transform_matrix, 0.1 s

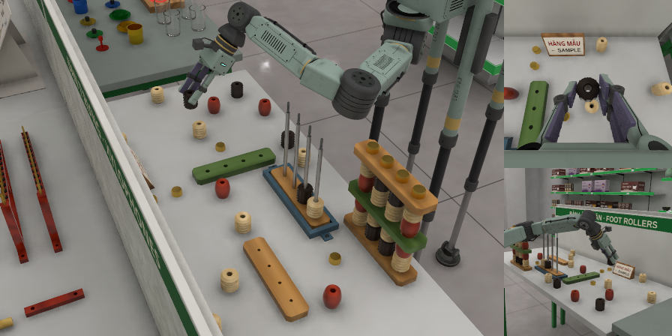R 785 -236 158, 63 -14 -76, -21 -98 0, 37. Base. Camera 1456 934 1021, -46 -61 -64, -80 60 0
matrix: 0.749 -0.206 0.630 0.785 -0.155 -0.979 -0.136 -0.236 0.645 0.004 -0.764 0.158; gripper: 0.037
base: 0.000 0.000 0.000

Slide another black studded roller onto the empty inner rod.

matrix: 0.752 -0.214 0.624 0.778 -0.165 -0.977 -0.137 -0.189 0.639 0.000 -0.770 0.190; gripper: 0.028
